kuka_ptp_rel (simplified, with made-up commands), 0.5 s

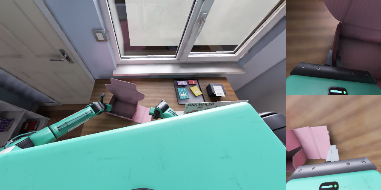R joints -11 19 -27 107 17 -79 57, 358 -155 40, 9 17 -98, -46 -87 -19, 0. L joints 29 41 -73 90 22 -38 37, 541 190 36, 47 -25 -85, -47 -88 0, 8. Torso joints 851. Base. Head -12 60. Camera 118 -13 865, 49 -10 -87, -21 -98 0

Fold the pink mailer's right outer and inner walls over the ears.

R: PTP_REL {A1 -0.67, A2 -0.72, A3 0.56, A4 -1.10, A5 2.26, A6 5.34, A7 -1.68}
R: GRIP(20.0)
L: PTP_REL {A1 0.02, A2 -0.04, A3 -0.02, A4 -0.06, A5 0.03, A6 0.01, A7 -0.03}
L: GRIP(4.3)
